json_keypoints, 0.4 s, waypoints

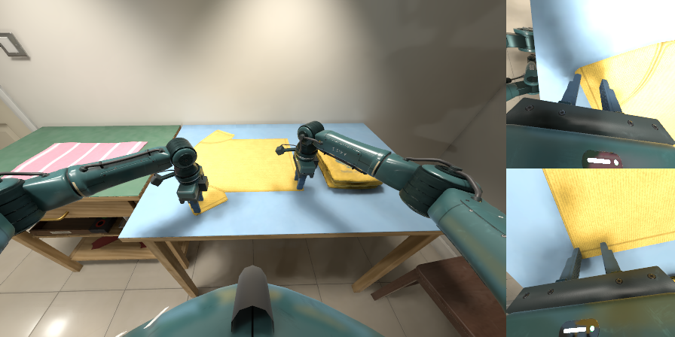R 579 -173 148, 0 0 -100, 100 1 0, 36. L 473 179 156, 1 0 -100, 100 2 1, 36. Base. Head 0 41. Camera 114 0 625, 75 0 -66, 0 -100 0
{"right": {"points": [579.0, -173.2, 268.5, 550.8, -173.0, 148.5, 606.6, -172.6, 148.4]}, "left": {"points": [471.1, 178.2, 276.0, 500.4, 179.2, 156.4, 444.8, 178.3, 155.7]}, "base": [0.0, 0.0, 0.000], "head": [-0.002, 0.721]}

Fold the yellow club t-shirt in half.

{"right": {"points": [578.2, -172.4, 261.5, 550.9, -172.2, 141.3, 606.8, -171.8, 141.6]}, "left": {"points": [471.5, 178.6, 262.1, 499.9, 178.4, 142.2, 444.3, 177.4, 142.0]}, "base": [0.0, -0.1, 0.000]}
